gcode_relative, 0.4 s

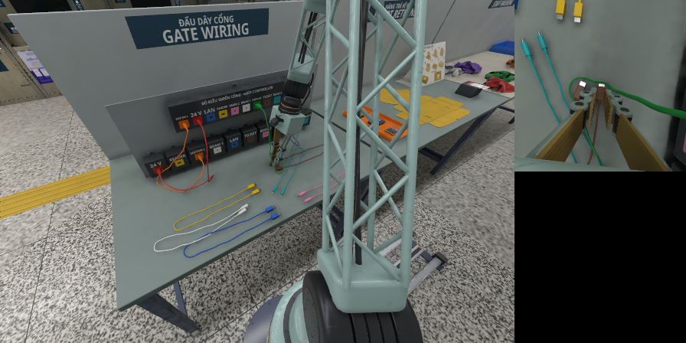R 619 -240 27, -1 21 -98, 100 6 0, 15. Base. Head -29 44. Camera 52 170 630, 62 -35 -70, -48 -88 0

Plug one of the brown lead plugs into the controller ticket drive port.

G91 G1 X0.0 Y-4.0 Z2.1 A0.0 B0.0 C0.0 S0.0
